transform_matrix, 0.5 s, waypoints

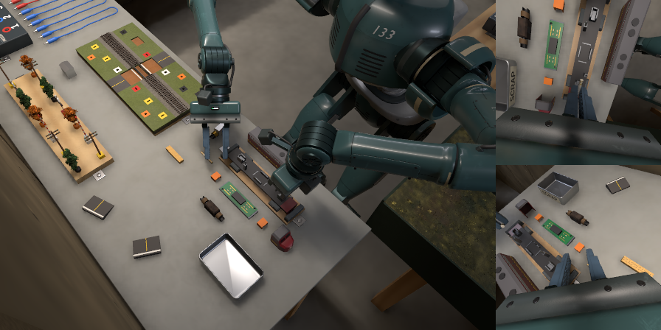R 520 24 49, 35 61 -71, 87 -50 0, 30. L 444 193 73, 3 -17 -98, -98 -17 0, 5. Camera 745 473 789, -31 -44 -84, -85 53 4
right matrix: 0.353 0.867 0.352 0.520 0.616 -0.498 0.611 0.024 0.705 0.001 -0.709 0.049; gripper: 0.030
left matrix: 0.172 -0.985 0.028 0.444 -0.969 -0.174 -0.174 0.193 0.177 0.003 -0.984 0.073; gripper: 0.005

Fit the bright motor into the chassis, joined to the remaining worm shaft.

right matrix: 0.642 0.438 0.630 0.459 0.311 -0.899 0.308 -0.054 0.701 -0.002 -0.713 0.045
left matrix: 0.172 -0.985 0.028 0.444 -0.969 -0.174 -0.174 0.194 0.176 0.002 -0.984 0.073; gripper: 0.006
